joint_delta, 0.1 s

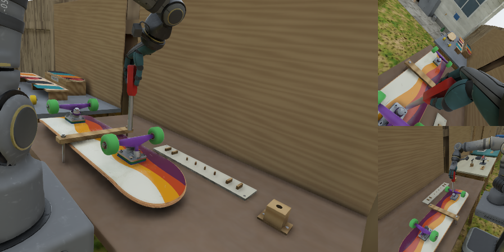R joints -52 1 -45 100 39 77 -90, 394 153 304, -1 0 -100, 2 100 0, 21, tips 12 26 105, 19 61 107, 3 58 107. Torso joints 584. Base. Camera 33 -398 377, 72 64 -28, 68 -72 14

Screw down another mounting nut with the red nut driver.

R556627489391581642355486t502510497i499494499m501496499 B500500500
